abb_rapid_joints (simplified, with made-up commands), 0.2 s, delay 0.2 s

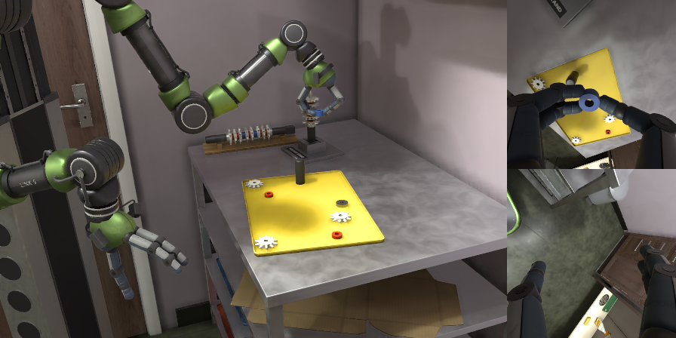R joints 4 -35 140 0 -110 1, 304 -238 904, 57 -5 -82, 82 -7 57, 126, tips 0 -75 146, 12 74 147, -12 74 147. L joints 29 17 108 23 -91 151, 543 433 1000, 0 0 -100, 99 -13 0, 16, tips 0 16 127, 12 -17 130, -12 -17 130. Torso joints 660. Base. Camera 699 -939 1435, -24 89 -39, 97 22 -7
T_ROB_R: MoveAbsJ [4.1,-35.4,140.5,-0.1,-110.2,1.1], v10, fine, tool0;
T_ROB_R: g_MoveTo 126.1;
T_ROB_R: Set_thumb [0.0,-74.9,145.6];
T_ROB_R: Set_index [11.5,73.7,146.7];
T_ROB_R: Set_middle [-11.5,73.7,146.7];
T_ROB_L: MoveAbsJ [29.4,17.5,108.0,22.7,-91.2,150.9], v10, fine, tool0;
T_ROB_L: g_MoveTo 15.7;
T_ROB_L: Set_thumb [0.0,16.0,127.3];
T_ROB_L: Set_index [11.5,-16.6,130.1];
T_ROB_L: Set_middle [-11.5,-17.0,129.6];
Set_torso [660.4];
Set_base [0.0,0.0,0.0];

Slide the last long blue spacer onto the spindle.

T_ROB_R: MoveAbsJ [4.0,-35.4,140.5,-0.1,-110.2,1.2], v10, fine, tool0;
T_ROB_R: Set_index [11.5,73.6,146.8];
T_ROB_R: Set_middle [-11.5,73.6,146.8];
T_ROB_L: MoveAbsJ [41.5,27.5,104.5,28.4,-100.5,146.7], v300, fine, tool0;
T_ROB_L: g_MoveTo 1.3;
T_ROB_L: Set_thumb [0.0,14.0,126.4];
T_ROB_L: Set_index [11.5,-13.0,128.6];
T_ROB_L: Set_middle [-11.5,-14.7,128.4];
Set_base [-0.1,-0.1,0.0];
